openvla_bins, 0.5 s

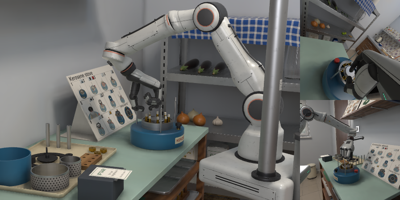R -13 48 2016, 3 97 22, 92 -11 36, 6, tips 24 47 154, 25 87 157, 9 62 105, -14 57 93, -31 55 85. Base. Camera 607, 2 -98 -21

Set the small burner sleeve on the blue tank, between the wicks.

128 116 125 128 128 128 11 128 128 128 128 128 128 128 128 128 128 128 128 128 128 128 128 128 128
